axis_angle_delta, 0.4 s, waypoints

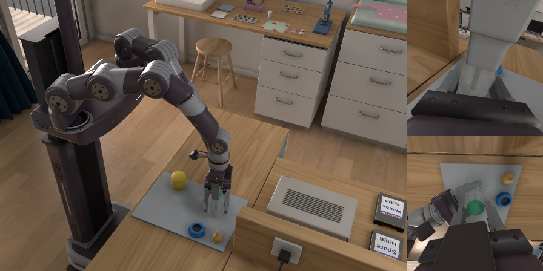R 551 -90 126, 1 0 -100, 20 -98 0, 46. L 557 -106 50, 33 -91 -26, -94 -34 0, 60. Base. Camera 889 -1004 1173, -31 71 -64, 91 41 2

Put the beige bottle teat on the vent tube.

right position: 0.0 0.0 0.3; rotation: 0.02 0.10 0.99 0.5; gripper: 5.4
left position: 0.0 0.0 0.0; gripper: 5.0
base: 0.0 0.0 0.0
